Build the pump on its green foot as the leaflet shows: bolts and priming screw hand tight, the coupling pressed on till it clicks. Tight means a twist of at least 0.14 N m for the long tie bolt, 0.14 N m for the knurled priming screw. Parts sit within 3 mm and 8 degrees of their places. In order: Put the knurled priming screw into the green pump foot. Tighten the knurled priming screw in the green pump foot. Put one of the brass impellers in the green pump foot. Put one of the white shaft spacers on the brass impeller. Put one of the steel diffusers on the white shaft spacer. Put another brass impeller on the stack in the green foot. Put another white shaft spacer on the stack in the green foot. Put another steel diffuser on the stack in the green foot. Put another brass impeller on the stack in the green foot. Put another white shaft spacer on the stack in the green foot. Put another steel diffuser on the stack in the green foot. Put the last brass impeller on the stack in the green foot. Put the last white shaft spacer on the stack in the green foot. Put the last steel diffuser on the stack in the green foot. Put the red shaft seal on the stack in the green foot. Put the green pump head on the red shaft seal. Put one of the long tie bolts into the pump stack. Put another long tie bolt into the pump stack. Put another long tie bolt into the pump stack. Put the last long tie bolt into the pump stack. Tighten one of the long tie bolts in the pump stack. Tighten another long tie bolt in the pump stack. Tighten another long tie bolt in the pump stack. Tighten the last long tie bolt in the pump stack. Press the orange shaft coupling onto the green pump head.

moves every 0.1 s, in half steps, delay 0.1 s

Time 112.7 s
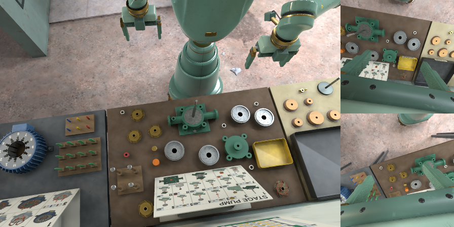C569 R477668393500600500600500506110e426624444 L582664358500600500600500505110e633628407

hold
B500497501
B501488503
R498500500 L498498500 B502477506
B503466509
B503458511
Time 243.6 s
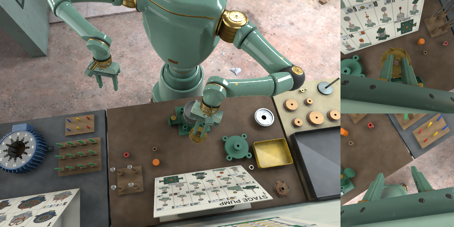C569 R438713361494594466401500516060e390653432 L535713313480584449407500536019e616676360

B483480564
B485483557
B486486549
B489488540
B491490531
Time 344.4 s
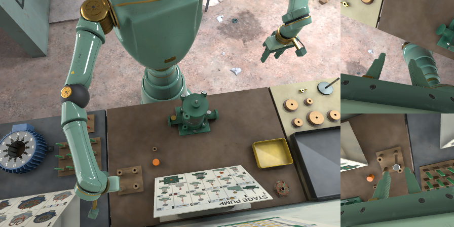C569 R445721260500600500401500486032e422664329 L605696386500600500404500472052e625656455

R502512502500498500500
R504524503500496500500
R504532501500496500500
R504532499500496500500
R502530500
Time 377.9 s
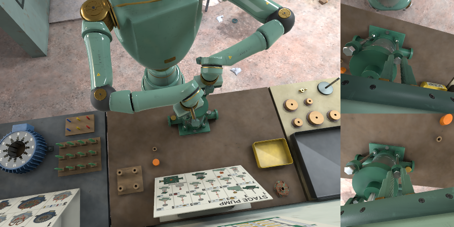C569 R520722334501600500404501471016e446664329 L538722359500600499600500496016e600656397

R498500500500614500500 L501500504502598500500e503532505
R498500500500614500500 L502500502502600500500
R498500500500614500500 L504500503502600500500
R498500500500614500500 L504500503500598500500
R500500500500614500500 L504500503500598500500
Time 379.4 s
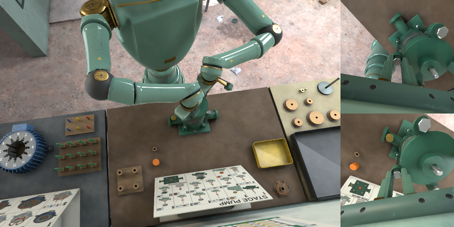C569 R520722334500600500570500571019e450644330 L539722359500600500430500428018e599675399

R500498502500500500511 L499500504500502500511
hold
L500500502
hold
R500496500 L500496500
R500480500 L500480502
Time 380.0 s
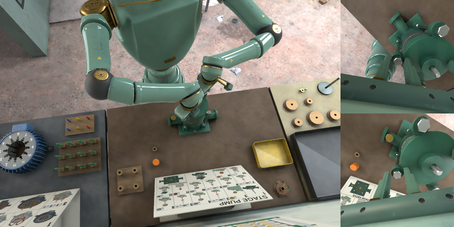C569 R520722334500600500570500571030e450644330 L539722360499600500429500429029e599675399

R500464502500494500500 L500466502500492500500
R500470502500462500500 L500472500500460498500
R500488500500426500500 L498488500500426498500
R498500500500408500500 L498498500500406500500
R498500500500404500500 L500500500500402500500e504474499
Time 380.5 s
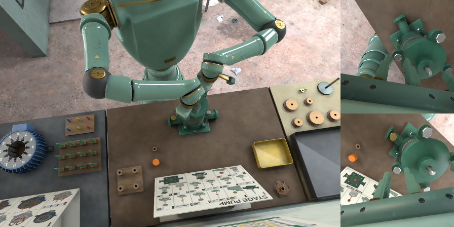C569 R520717334500600500541500591030e448645329 L538717360500600500459500409029e600666398

R500500500500404502500 L502498502500402500500
R500500500500402502500 L500498502500404500500
R500500502500402500500 L500498500500404500500
R500500502500404500500 L500500500500402500500
R500500500498404500500 L500498500500402500500e498474498
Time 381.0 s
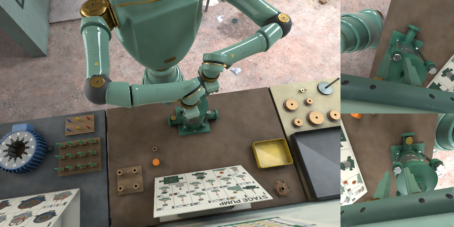C569 R520717334500600501455499590030e447653328 L539717360500600500545500411029e601658397

R497498504498408500500 L502496498500408500500
R485488521500430500500 L515488487500432500500
R471482543500456502500 L527482471500456500500
R467486559500466502500 L531486451500464500500
R474494568500464500500 L527494438500464500500
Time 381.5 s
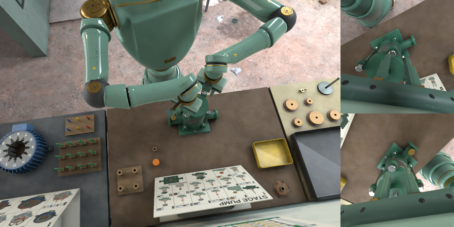C569 R516715339500600500411500546030e443655328 L542715355500600500589500454029e601653398

R487498571500464500500e504510501 L513498429500464498500
R502500570502466500500 L498500430498464498500
R514500562502468500500 L486500440498468500500
R518500551500474500500 L481500455498474500500
R514500530500484500500 L485498474498486500500
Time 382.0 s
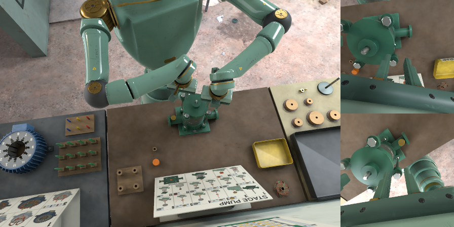C569 R515714356500600500401500516030e448657329 L543714338500600501599500485029e592651390

hold
hold
hold
R500510500500498500500 L498512500500504500500
R498522498500496500500 L496522497500506500500
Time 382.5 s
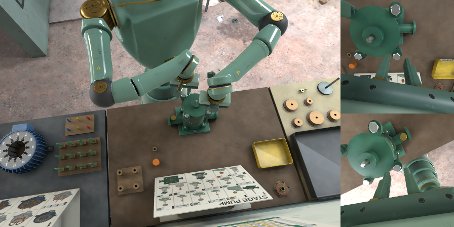C569 R516714358500600500401500512030e449657329 L542714336500600500599500488029e591652389

R499528496500496502500 L496528497500506500500
R498526498 L498526500
R500520500500498500500 L500520502
R500512502 L500512500
hold
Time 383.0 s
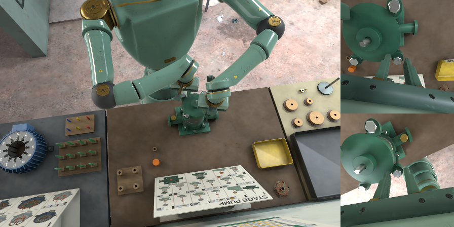C569 R516721358500600500400500509030e449662329 L541721336500600500599500485029e590656389

hold
R500500500
R500500500500500500470 L500498502500500500470
hold
hold
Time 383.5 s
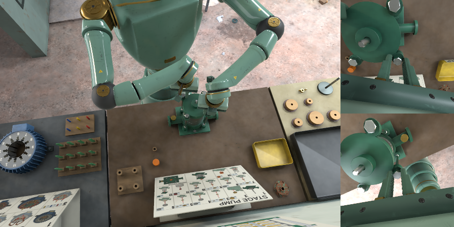C569 R516721358500600500400500509016e449662329 L541721336500600500599500485016e590656389

hold
R500500502500520500500 L500500502500526500500
R500500502500554498500 L500502502500568500500
R500502502500580498500 L500502502500602500500
R500502502500588498500 L500504502500612500500
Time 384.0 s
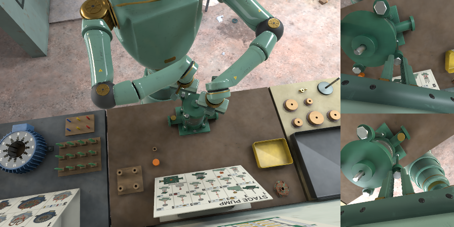C569 R516721358500600500409500541016e449659329 L541721336500600500584500446016e591659389

R500502502500590500500 L500504502502616500500e499540504
R500502502500590500500 L500504502502616500500
R500502502500590498500 L500504502502614500500
R500502502500590498500 L500504502502614500500
R500502502500590500500 L500504500502616502500
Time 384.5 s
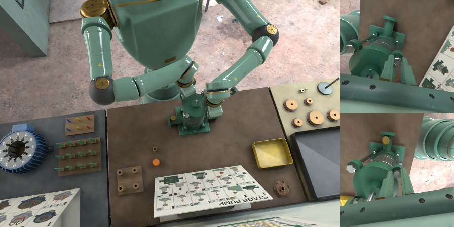C569 R516722357500600500467500595016e450652329 L541721336500600500497500400016e590667390

R500502502500590500500e504482501 L500504500502616502500
R500502502500590498500 L500504500500614500500
R499502504500588498500 L498502500500614500500
R501502504500588498500 L498502500500616500500
R501500504502590498500 L498502500500616500500
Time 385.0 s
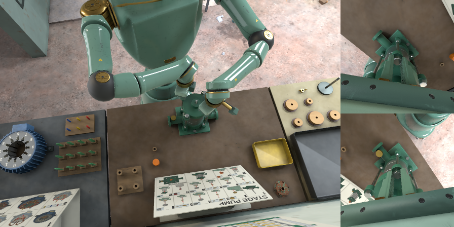C569 R516722357500600500546500589016e452645330 L541721336500600500412500452016e589674390

R501500504502590498500 L498502500500616502500e487536503
R501498504500590498500 L498500500502614502500
R501498504500590498500 L498500500502614502500
R501496504502590498500 L498498500500616502500
R501494504502588498500 L496498499500616502500
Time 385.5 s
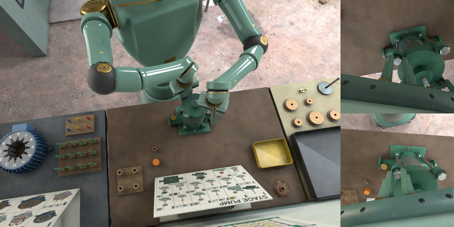C569 R516722357500600500596500527016e454637332 L542721336500600501414500551016e586682391

R501494504500588498500 L496496499500614502500e481532504
R501492504500590498500 L496494499500614502500
R501492504500590498500 L496494501500616502500
R501492504500570498500 L496494501500590502500
R501492504500536498500 L496494501500548502500
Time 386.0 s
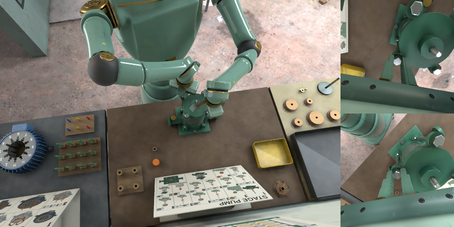C569 R516722357499600500588500453016e457630335 L542721336501600500493500600016e582689392

hold
hold
hold
R501492504500464498513 L496494501500454502513e503492496
R501494504500430498500 L496496501500406500500
